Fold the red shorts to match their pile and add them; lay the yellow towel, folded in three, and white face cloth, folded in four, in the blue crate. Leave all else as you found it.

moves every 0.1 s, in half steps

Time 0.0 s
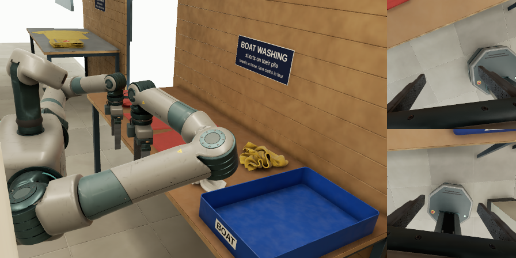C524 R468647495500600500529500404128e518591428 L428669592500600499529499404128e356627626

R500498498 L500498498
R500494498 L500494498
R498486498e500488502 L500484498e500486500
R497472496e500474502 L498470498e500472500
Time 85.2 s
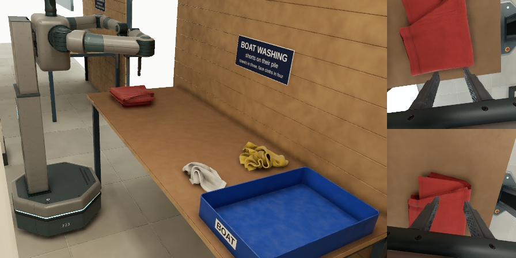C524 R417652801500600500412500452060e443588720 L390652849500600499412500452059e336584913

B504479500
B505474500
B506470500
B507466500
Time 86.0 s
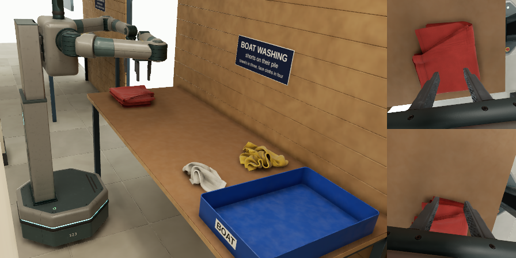C524 R437652778500600500412500452060e463588697 L410652825500600499412500452059e355584890

B510446501
B511443500
B511440500
B511438500
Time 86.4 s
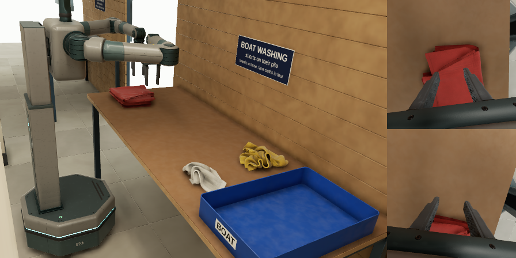C524 R453652759500600500412500452060e479588678 L426652806500600499412500452059e371584871

B512435500
B513433500
B513431500
B513430500
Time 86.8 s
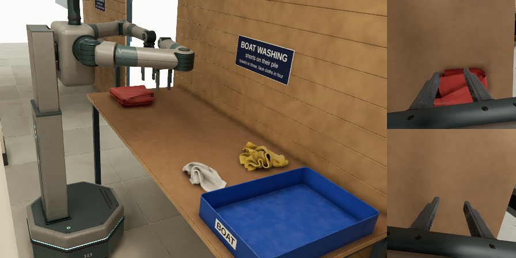C524 R472652735500600500412500452060e498588655 L445652783500600499412500452059e389584848

B513428501
B514427501
B514427500
B513428500
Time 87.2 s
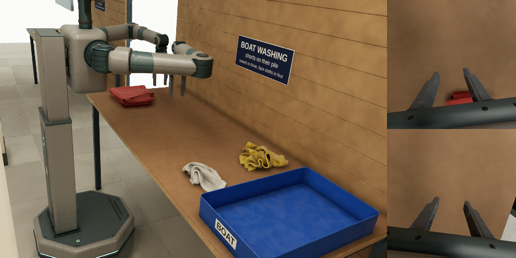C524 R492652710500600500413500451060e518588630 L465652758500600500412500452059e410584823

B513428500
B514427500
B514428500
B513430500
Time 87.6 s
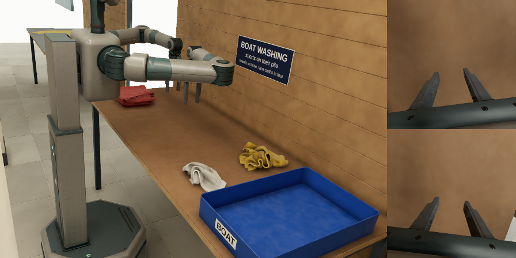C524 R513652686500600500413500451060e539588605 L486652733500600500412500452059e431584798

B512431500
B512433500
B512435500
B512437500
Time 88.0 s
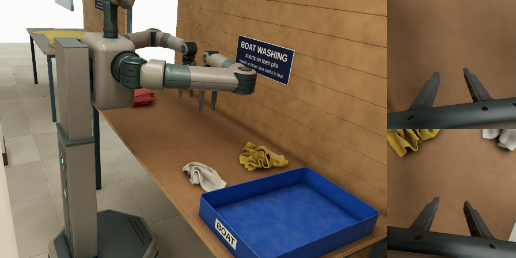C524 R532652662500600500413500451060e558588582 L505652709500600500412500452059e450584774

B512440501
B511443501
B510446500
B509449500
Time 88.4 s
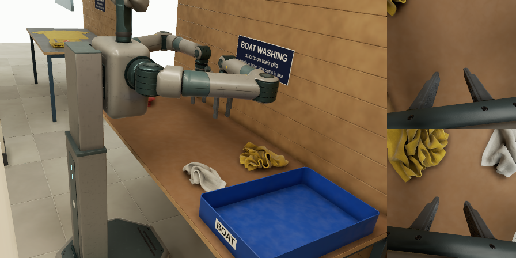C524 R549652642500600500413500451060e575588562 L522652690500600500412500452059e466584755

B509453500
B508457500
B507461500
B506465500
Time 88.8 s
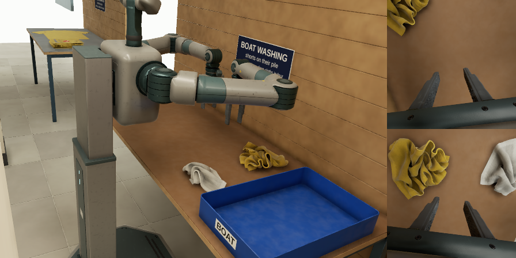C524 R561652627500600500413500451060e587588547 L534652674500600500412500452059e479584739

B506470500
B505474500
B504479500
B503484500
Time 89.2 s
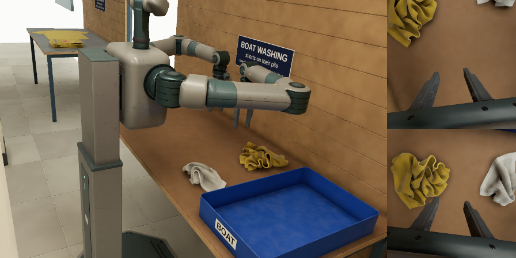C524 R569652618500600500413500451060e595588538 L542652665500600500412500452059e486584730

B502488500
B501493500
hold
hold
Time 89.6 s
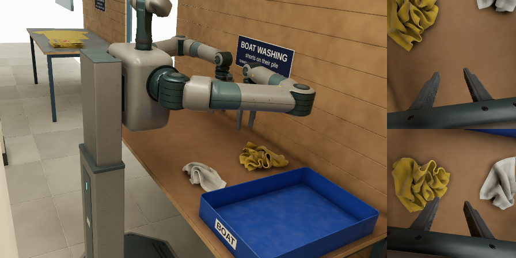C524 R571652615500600500413500451060e597588535 L544652662500600500412500452059e488584728

L513504504
L531510505
L554520505
L568526504500500500497
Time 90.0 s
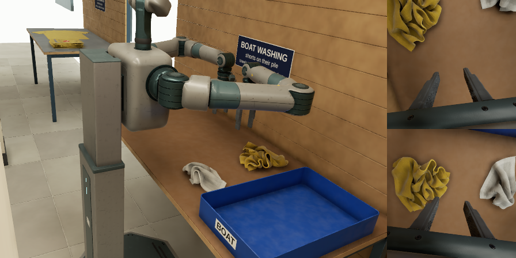C524 R571652616500600500413500451060e597588535 L549654664500600499412499452059e491585726

L574532507
L574536507502500498497
L570538508
L570540508
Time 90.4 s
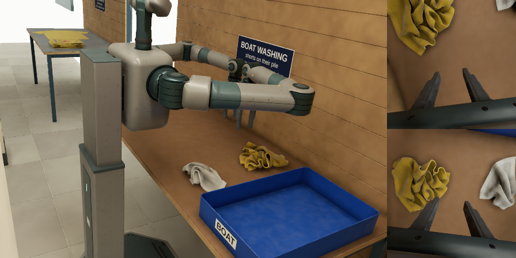C524 R571652616500600500413500451060e597588535 L562660665499600499412499452054e498589721

L568542506
L564546507500500498496
L562546507e536526465
L562548505e540526460
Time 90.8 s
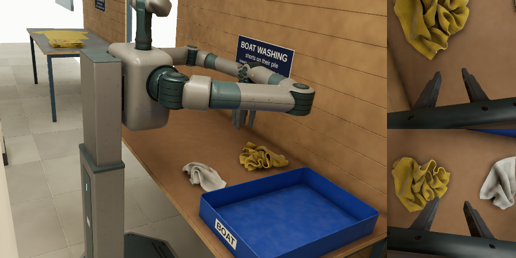C524 R571652616500600500413500451060e597588535 L575669666500600499412499452050e505594715

L560550505502500498500e539528458
L562552505502500498497e540534454
L562556505e538534452
L560558505
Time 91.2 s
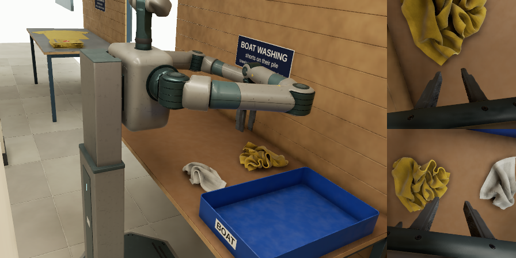C524 R571652616500600500413500451060e597588535 L586678667499600499412499452047e512599707

L549562503
L535566502
L518566501
L506562501
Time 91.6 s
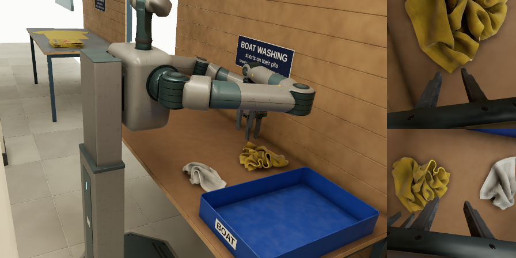C524 R571652615500600500413500451060e597587535 L594691667500600499412499452047e516606700

L498552500
L496540499
L498522498
hold
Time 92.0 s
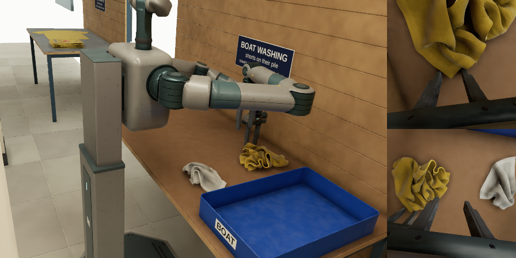C524 R571652616500600500413500451060e597588535 L594699668500600500412500452047e516611698

hold
L498498500
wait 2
L498500500
L498502500
L498504498
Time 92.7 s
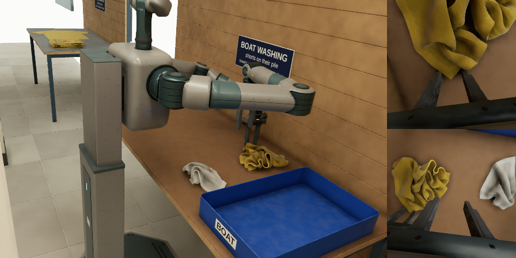C524 R571652615500600500413500451060e597588535 L594699668500600500412500452047e516612698

L496504499
L496504499
L498504500
L498504500
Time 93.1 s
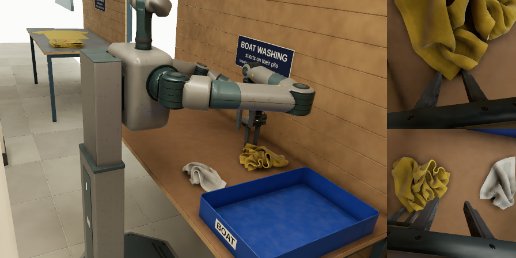C524 R571652615500600500413500451060e597588535 L594700668500600500412500452047e516612698

L498504500500500500491
L498504500
L498504498
L496504499
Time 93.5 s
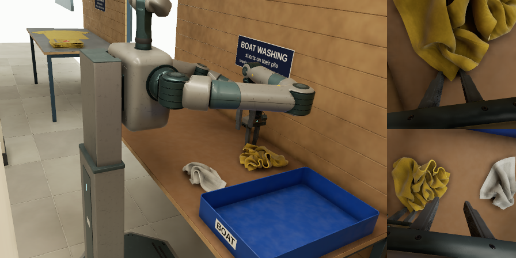C524 R571652615500600500413500451060e597588535 L594701668500600500412500452038e516613697

L496504501500500500495
hold
L496502501500500500494
hold
